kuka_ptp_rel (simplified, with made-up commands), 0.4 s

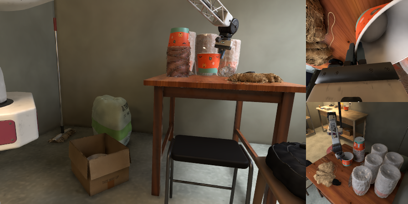R joints -8 62 3 42 10 76 -20, 1231 203 863, -7 15 -99, -43 89 17, 6. Camera 158 -619 802, 55 81 -19, 83 -55 2

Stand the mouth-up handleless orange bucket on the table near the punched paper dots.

PTP_REL {A1 1.38, A2 -9.05, A3 0.18, A4 17.74, A5 0.41, A6 -8.53, A7 -2.89}
GRIP(6.7)
